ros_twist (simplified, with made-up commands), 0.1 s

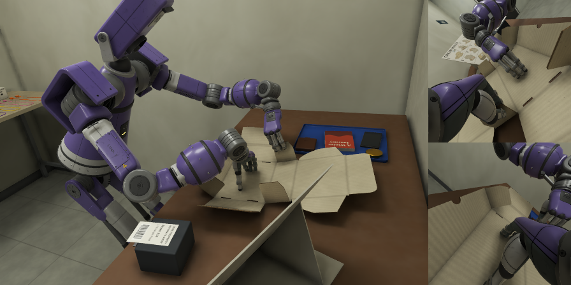R 500 -6 15, 6 3 -100, 1 100 3, 96, tips 15 -14 122, 21 106 124, 6 107 125, -13 107 121. L 598 132 67, 29 0 -96, 1 100 0, 0, tips 15 -38 124, 20 -50 125, 5 -51 125, -13 -50 122. Base. Camera 750 -905 611, -33 84 -43, 94 31 -11

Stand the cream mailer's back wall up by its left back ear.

right_twist: {linear: {x: 0.000, y: 0.000, z: 0.000}, angular: {x: 0.00, y: 0.00, z: 0.00}}
right_gripper: {position: 0.089}
right_thumb: {thumb_x: 0.000, thumb_y: 0.000, thumb_z: 0.000}
right_index: {index_x: 0.000, index_y: 0.000, index_z: 0.000}
right_middle: {middle_x: 0.000, middle_y: 0.000, middle_z: 0.000}
right_ring: {ring_x: 0.000, ring_y: 0.000, ring_z: 0.000}
left_twist: {linear: {x: -0.064, y: -0.002, z: -0.014}, angular: {x: -0.03, y: -0.47, z: -0.01}}
left_gripper: {position: 0.001}
left_thumb: {thumb_x: 0.000, thumb_y: 0.000, thumb_z: 0.000}
left_index: {index_x: 0.000, index_y: 0.000, index_z: 0.000}
left_middle: {middle_x: 0.000, middle_y: 0.000, middle_z: 0.000}
left_ring: {ring_x: 0.000, ring_y: 0.000, ring_z: 0.000}
cmd_vel: {linear: {x: 0.000, y: 0.000}, angular: {z: 0.00}}
